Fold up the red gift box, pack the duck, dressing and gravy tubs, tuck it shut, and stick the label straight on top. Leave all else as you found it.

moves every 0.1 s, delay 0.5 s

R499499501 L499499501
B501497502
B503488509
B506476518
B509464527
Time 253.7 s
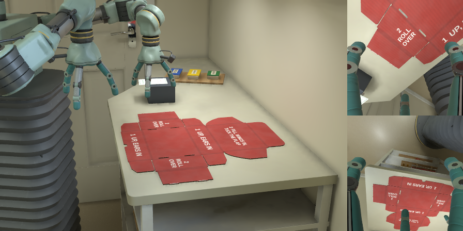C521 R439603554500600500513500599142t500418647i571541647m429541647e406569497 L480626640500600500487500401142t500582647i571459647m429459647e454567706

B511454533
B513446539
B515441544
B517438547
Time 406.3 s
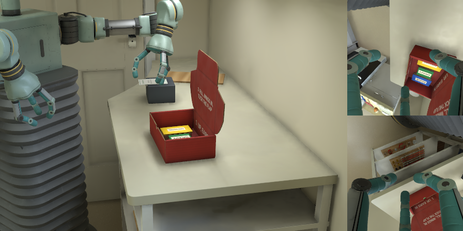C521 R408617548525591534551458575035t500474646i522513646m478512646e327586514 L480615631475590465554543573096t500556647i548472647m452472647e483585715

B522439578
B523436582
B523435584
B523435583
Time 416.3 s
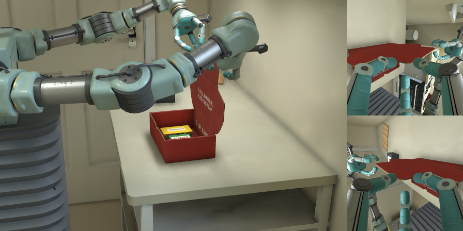C521 R532587567492557582461574445035t500474646i522513646m478512646e475579495 L518588628531557424560426469034t500525646i522487646m478488647e433579667

R492514518t500504500i496498500m504498500 L503514476500500501500t500496500i496502500m504502500
R494512516t500504500i496498500m504498500 L503512480t500496500i496502500m505502500
R495508511t500504500i496498500m504498500 L501507487t500496500i496502500m504502500
Rt500504500i496498500m504498500 Lt500496500i496502500m504503500
Rt500504500i496497500m504497500 Lt500496500i496503500m504503500
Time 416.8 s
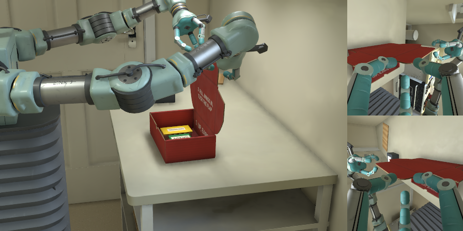C521 R532588569492557582461574445032t500476646i521512646m480512646e475580495 L518588626531557424560426468031t500523646i521488646m480488647e433581666

R496498500t500504500i496497500m504497500 Lt500496500i496503500m504503500
Rt500504500i496497500m504497500 L497499499t500496500i496503500m505503500
Rt500504500i496498500m504498500 L497499499t500496500i496502500m505503500
R497499500t500504500i495498500m505498500 L497499499t500496500i495502500m505503500
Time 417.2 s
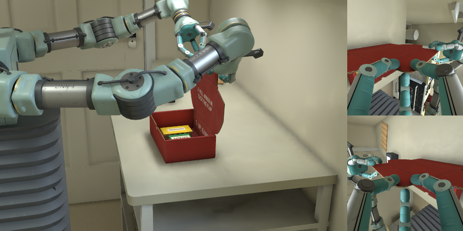C521 R530593574492557582461574445020t500482646i516509647m485509646e476584496 L519593620530558424560427468019t500518646i515491646m485491647e435584665

R495499499500499499500t500505500i495498500m505498500 L495499499500501499500t500496501i495502500m501500500
R484500496501496493500t500501500i495497500m501500500 L485499496501505493500t500501500i495503499
R473501493503492487500t500499500i494497499m500500499 L473501493503509487500i494503499
R466503492505489483500t500504498i494497497m506496497e494530471 L466502491503512482500t500495498i495502497m507504496e481528522
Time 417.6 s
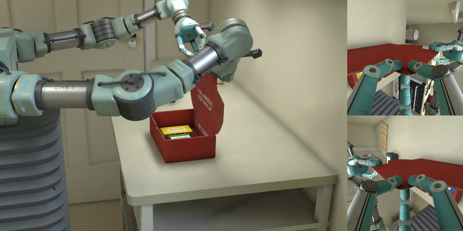C521 R530592574492557582461574445011t500486646i512507647m489506647e476584496 L519593620530558424560427468010t500513646i512494647m489494647e434584665

R467504492507487482500t500510495i488494492m514492492 L466504491502512480500t500489495i488506492m514508492e481532520
R474505494510486478500t500515492i483491487m521489487 L474505493502513476500t500484492i483509487m521511487
R482505495512485474500t500515492i482491487m521489486 L482506496502514471500t500485492i482509487m521512486
R489506496514486470500 L489506498503514467500
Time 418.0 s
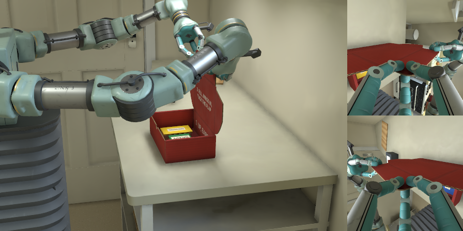C521 R528593573492557582466575444006t500489647i509504648m490505648e475587491 L517593619530557424556425466006t500512647i508496647m490494648e432587669

R492507497514487467500 L492507499503513465500
R494510497513489465500 L493510499505512464500
R494512498511490464500 L494512499507511463500
R496514498509492463500 L496515500510509463500
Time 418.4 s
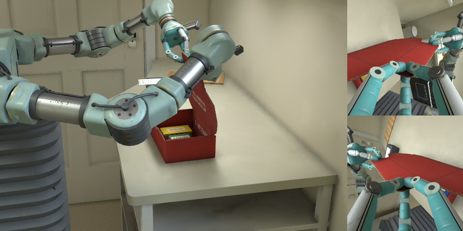C521 R517594571493551585494585448000t500491646i505502645m491504647e472598481 L506595616533551421529415457000t500509646i506498645m491495647e424598676

R497516499508493463500 L497516500511506463500
R499517499506495462500 L498517500512505464500
R499517500505496462500 L499517500514504464500
R501516501502497462500 L501517500516503466500
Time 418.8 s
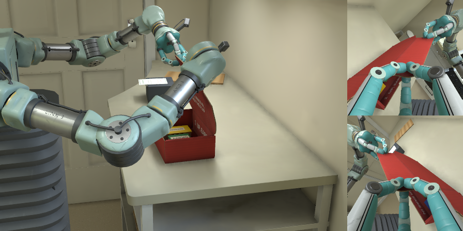C521 R514596570497539592536586464000t500491646i504501645m490503647e468608476 L503596616539539417485414452000t500509646i504498644m490497647e419608679

R502516501500497462500 L502517500519503467500
R504515502497498462500 L504516500521502468500e493516497
R505514502495498464500 L505515501522502471500
R504510501495499475500 L504511501516501480500
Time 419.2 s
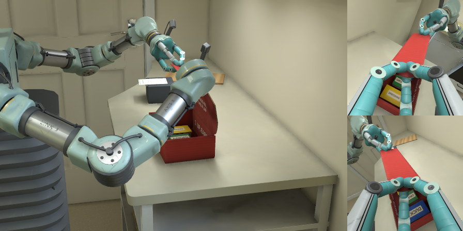C521 R513601570507529595577559476000t500491646i505500645m490503647e463617472 L502601616550529418442441444000t500509646i505500645m490497647e413617680

hold
Rm522489485 L501504500
hold
L500503500501500501500
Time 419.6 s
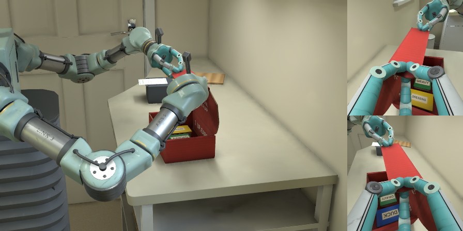C521 R515606570517525595596518479001t500491646i506500645m490504647e459623470 L504606616559525423425482437001t500509646i506500645m490496648e409623680

hold
hold
R499496500501502512500t500513492i483494488 L499498500493499511500t500486492i483506489
R499491500503503525500t500506495i490498493m515494490e505497508 L499493500486497521500t500493495i491502494m515507490
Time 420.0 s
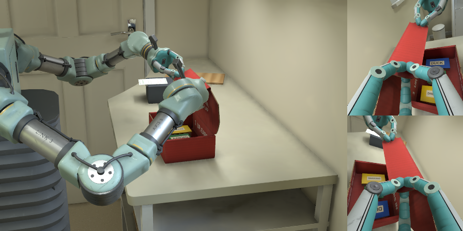C521 R515607571519525595597507479001t500491646i506500645m490504648e459623470 L504607616561525425423493436001t500509646i506500645m490496648e409624680

R500486500504503536500t500493499i504506499m500502496 L500488500480497530500t500507499i505494499m500498496
R502483500503503539500t500484501i514512502m489508499 L502485501479497534500t500516501i515489502m489493499
R505481498500502540500t500485502i516513503m487509500 L504482504480498537500t500516502i516487503m487492500
R506480497498502540500t500489501i514510502m488508501 L504480506482498537500t500514502i515489503m488492501
R508478492495502539500t500496501i506504501m494503501 L503478511486497537500t500508501i506495501m494496501
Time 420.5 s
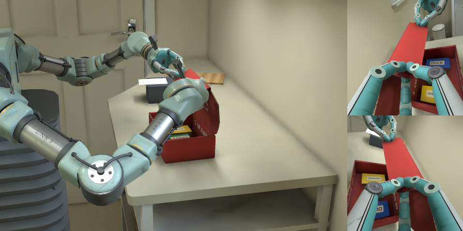C521 R515607571518525595597513478001t500492646i506500645m490504648e459623471 L504607616560525424424487436001t500508646i506500645m490496648e409623680

R509476485493503536500m498501500 L501476516489496535500t500503500i501499500m498499500
R508473477490504530500 L497473524495497531500t500499500
R508474471487504523500m501500500 L494474529500496526500t500497500
R510484474486507520500 L496483528503493525500
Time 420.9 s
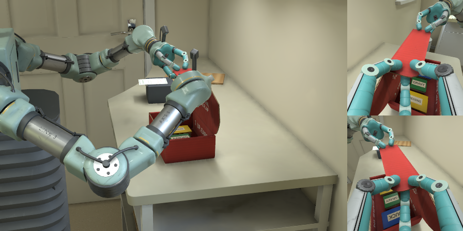C521 R517601570507529595575561476032t500476646i520512647m479512646e464616474 L505601617550529418444439444033t500525647i521488647m480488646e415616679

R513497480485511521500 L502497524503489526500
R517508486484515523500 L508508521503485528500
R519511487484516524500 L511512521503484529500
R520512487483516524500 L511512521503483530500
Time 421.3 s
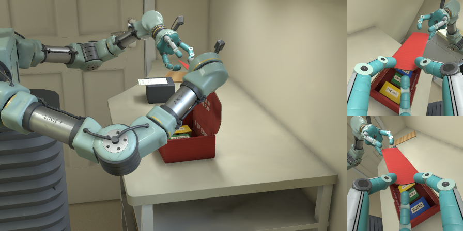C521 R520593563497540592546582465036t500475647i522513647m478513646e469602475 L505593624540540417475418448037t500527647i522487647m478487647e419602680

R520512487483517525500 L511512521503483530500
R520512486483517525500 L510512520503483530500
R518513488484516524500 L510513519504483529500
R513520494487513518500 L509520511503487522500
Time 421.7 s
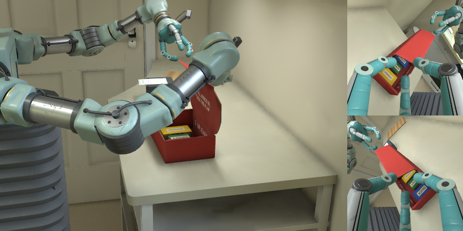C521 R526594557498556583516582445035t500475647i522513647m478513646e471591477 L507595633536555425511418445035t500525647i522487647m478487646e422591680

R507526501491508511500 L507526503502491514500
R502522504495504505500 L503522498501496507500
R498512503 L500512497
R497502501
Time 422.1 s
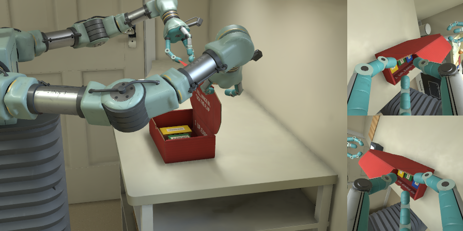C521 R532599552494568573483571432035t500475647i522513647m478513646e474580486 L511599640528568432547429448035t500525647i522487647m478487646e428581673

hold
hold
hold
hold
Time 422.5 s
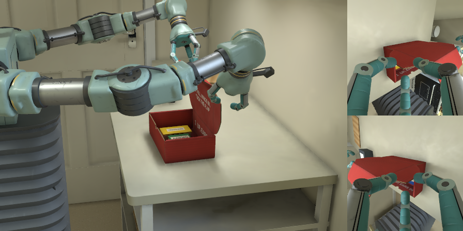C521 R536607552491574566467561428035t500475647i522513647m478513646e475580492 L514608642522574437564440452035t500525647i522487647m478487646e432580668

R497499501 L497499499
R496499501
L496498499
hold
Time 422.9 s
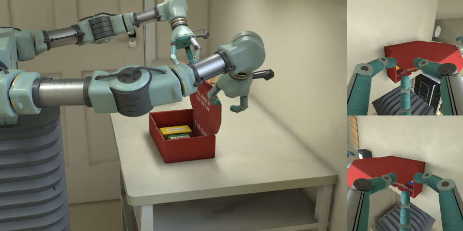C521 R536607552491574566467560427035t500475647i522513647m478513646e475580492 L514608642522574437564440452035t500525647i522487647m478487646e432580668

hold
hold
R491505504501499498500t500505500i496497500m503498500 L494506492501501499500t500495500i496503500m503502500
R486512509501497497500t500506500i495497500m504497500 L492512485501501498500t500494500m504502500
R485516513t500506500i495497500 L492516482501501498500t500494500i495503500m504502500
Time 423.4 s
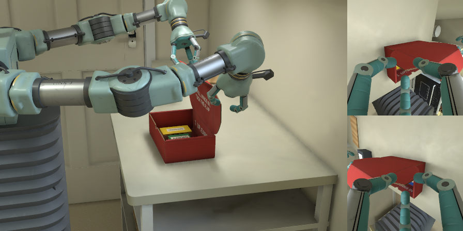C521 R535608552491574566467560427035t500475647i522513647m478513646e475580492 L513608642522574437563440452035t500525647i522487647m478487646e432581669

R490515513t500506500i495497500m504497500 L497514484t500494500i495503500m504502500
R494509509t500506500i495497500m504498500 L499509490t500494500i495503500m504502500
R496504505t500506499i495497499m504498500 L499504494t500494500i495503500m504502500
Rt500506499i495497499m504498500 Lt500494500i495503500m504502500
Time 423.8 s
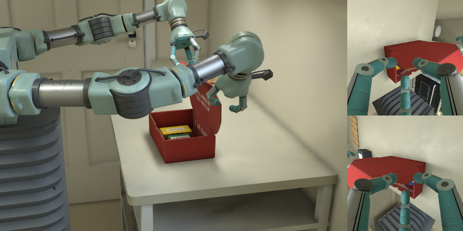C521 R534609554492574566469561427029t500478647i520511647m480512647e474583489 L512610640523575437563440451030t500522647i520489647m480488647e430583671

Rt500506500i495497500m504497500 L497499499t500494499i495503500m504503500e505503495
R496499499m504497500 Lt500493499i495503500m504503500
Rt500505500i496498500m504497500 L497499499t500496500i495503500m504503500
Rt500506500i495497500m505498500 L497499499t500501500i495503500m505502500
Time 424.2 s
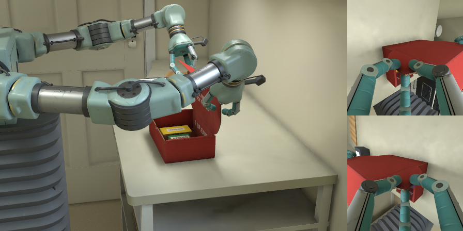C521 R532614557491574566471562427015t500486647i514508647m485509647e474587489 L512614635523575438562439450016t500514647i514492647m485491647e429587672

R496499499499502501500t500501500i495497500m503499500 L495499499500499501500t500502500i494503500m505502500
R489499499496512507500i495497499m501500499 L490499496500490507500t500494497i494503496m505503497
R482500499493523513500t500507496i493496495m509495495e496511486 L485499493500479513500t500489495i490505493m509505494
R478500500493529515500t500514492i486493490m515491490 L483499490500473515500t500486493i487507490m513508491
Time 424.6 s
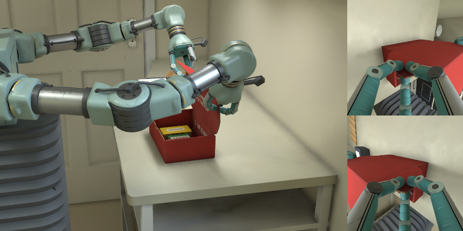C521 R531614557491574567471562427005t500491647i509505647m489506647e474588488 L512614635523575437562439450005t500508647i508495647m489494647e429588672

R479499502494528513500t500517490i481491485m520488486 L484499489499473514500i485507490m513509491
R482499503495527512500m518488487 L486499488498474512500t500489494i484508490m513510491
R484499505496526511500i481491487m516487489 L488499487498474512500t500488493i482509488m513512490
R484499508499526511500i481490487 L489499486496474511500t500487493i480509487m514514489e496512502
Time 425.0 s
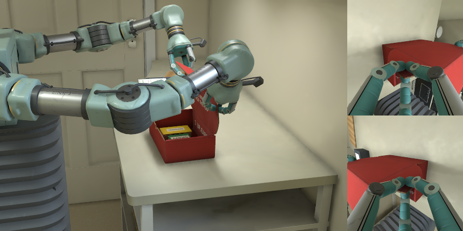C521 R529614557494576564458556429003t500492647i507503647m490506647e473589485 L510614635524576440571444457002t500507646i507497647m491494647e427590674

R484500510501525511500 L491500484494474509500t500487492i481510486
R485500511503526510500m516486488 L491500483493474508500
R486501511503526510500 L493501483492474507500i481510487
R487501512505526510500m517486488 L494501483491474506500m516514488
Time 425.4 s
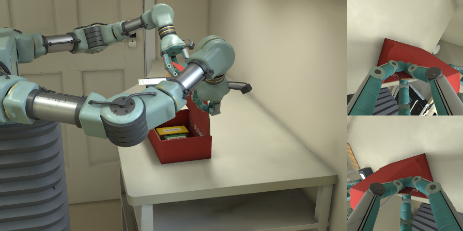C521 R523614557503580559428544445000t500495645i508503646m493507646e471593479 L505614632530580448588456484000t500505645i508497647m492493646e423592679

R488502514506525510500 L496501483490474505500
R488502515507525509500 L497502483489474505500m518512488
R489502515508525508500m520487486 L498502482489475504500m519512487
R489503514509523508500 L497503483489477503500
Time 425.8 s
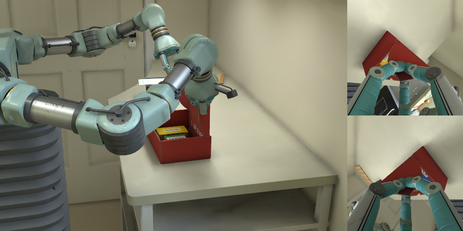C521 R519614559513580559410535472000t500495646i507503646m491507646e470597476 L502614628538580454592465516000t500505645i507497646m491493646e421597680

R490505514510521507500e497524507 L497504483488480501500
R489505513510519506500e496526507 L496505484488481500500t500487493
R488507512511517504500 L495506484488483499500
R484512508511512499500 L490512485491488494500m521514485
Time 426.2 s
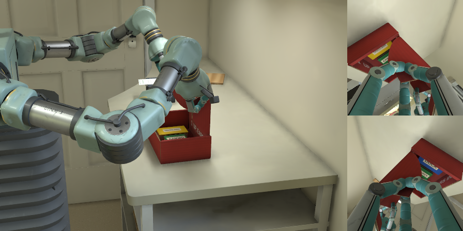C521 R516614563524577559404526505001t500495646i506503646m490508648e469602476 L501614623548577459583474549001t500505645i507497646m489492647e420602680

R480518504511506493500 L484517487494494488500
R477523499509499485500 L479523490499501482500
R477527496507494480500 L477527493503506479500
R480530495504492477500 L479529495507509478500
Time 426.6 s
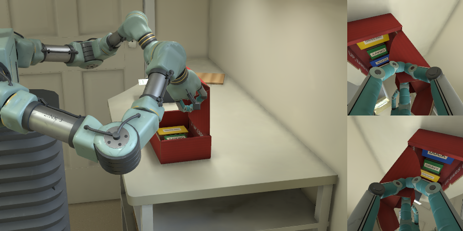C521 R513615566535572560407518532002t500495645i506503646m488509649e467609476 L500615619559572463568482571002t500505645i506497646m488491648e418608679

R483531495502491478500 L483530497509509479500
R487529495500490479500 L486528499510509481500
R490525495498490481500 L489525500511510484500
R494517495496491484500 L492517501511509488500
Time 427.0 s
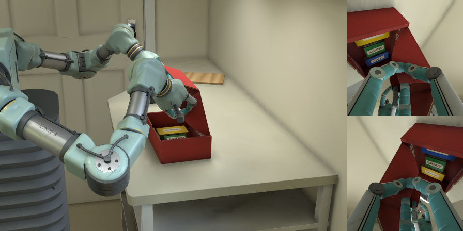C521 R505622565549556567413531538002t500496645i506504646m487509649e459623470 L493622616574556463560469574003t500505645i506496646m486492649e409621681

R497509497494492487500 L496509502511508492500
R499504499 L498504501508506496500
hold
R499501501499498499500
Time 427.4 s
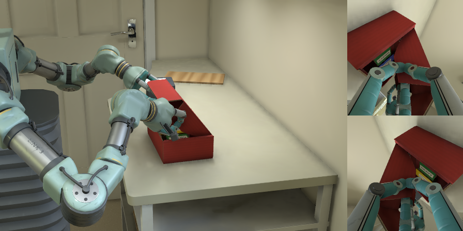C521 R501630563554543572420552529002t500496645i506504646m487509649e447634462 L488631616581543461558448563002t500504645i505496646m486492649e395632683

hold
hold
hold
R498501502t500512493i484489488m523486484
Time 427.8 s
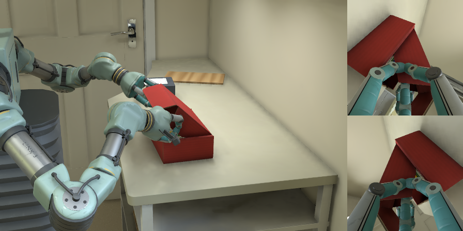C521 R501632562555542573423560523002t500496645i505504646m487509649e445634459 L488632617582542460558440555002t500505645i505496646m486492649e391632685

R496501501499498500500t500499498i496496495m511493491
R495500500t500478503i520511502m487506498
R493499499498497498500t500461503i534519502m471517498
R490497496497497497500t500455502i535520502m469519499
R486497493496496495500t500464498i525514500
R483501487494495492500t500486498i519511499m490506499
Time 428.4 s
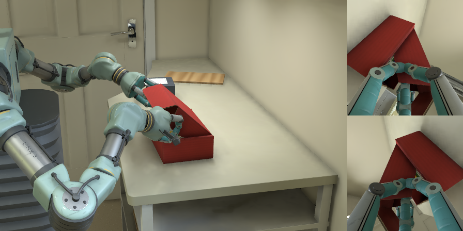C521 R501632562555542573424560523003t500495645i506504645m487508649e445634459 L488632617582542460558440555002t500505645i505496646m486492649e391632685

R483504484491493489500t500498500i517512500 L500501499500500500500
R489503482489491485500t500504501e491482476
R497499481487490482500i502502500
R503498482486489480500i497498500
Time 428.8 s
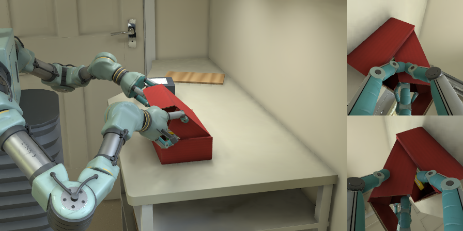C521 R498631561554542573425564519074t500450647i533517646m458524647e444633457 L488632617581542460558440555002t500505645i506498646m487493648e392632685

R504496481485489482500 L500500500
R504487478485494492500
R502475475485500504500
R500466475485505513500
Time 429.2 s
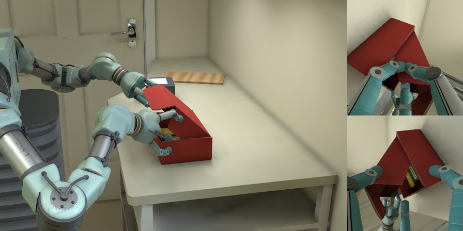C521 R493632555554542573436576503090t500448647i548528646m455526647e440628449 L488632617582542460558439555002t500505645i506497646m487493648e392633685

R499463480484506517500
R497463493484506518500
R495464508484506518500
R492466523483507517500
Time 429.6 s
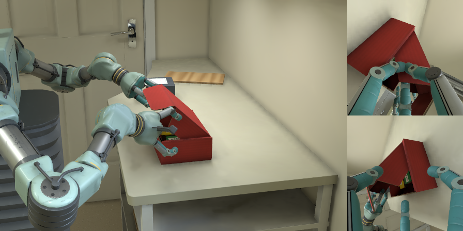C521 R495629548553548570446582484087t500448647i545526646m455526647e441617443 L488632617582542460558439555002t500505645i506497646m487493648e392633685

R491467531483507517500
R490467535483507517500
R491468536483507517500
R490471538483507517500
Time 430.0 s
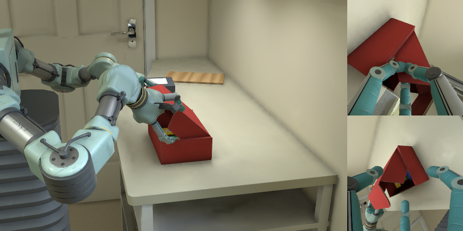C521 R494617544545570555429565475087t500448647i545526646m455526647e452602448 L488632617582542461558439555002t500505645i506497646m487493648e392633685

R491476541483507517500
R491488546484507516500
R492500550486506514500
R492512551488505513500
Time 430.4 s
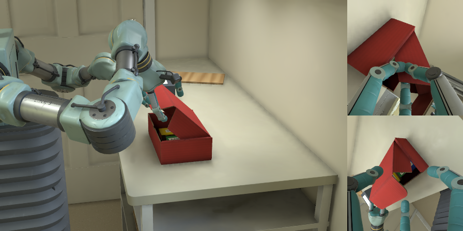C521 R491606554532588536415543470087t500448647i545526646m455526647e468584470 L488632617582542460558439555002t500505645i506497646m487493648e392633685

R493517550489505511500
R493519544490504510500
R494519536492504507500
R496520522496502501500
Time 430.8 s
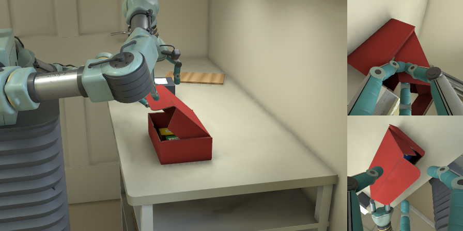C521 R488602570515598515406519471087t500448647i545526646m455526647e474569495 L488632617582542460558439555002t500505645i506498646m487493648e392633685

R500519509500501494500
R501513501502500493500
R501506498
hold
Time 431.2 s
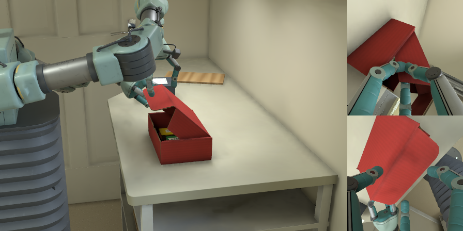C521 R486609587502600501403502476087t500448647i545526646m455526647e474567517 L488632617582542460558439555002t500505645i506498646m487493648e392633685

hold
R499499499
hold
hold
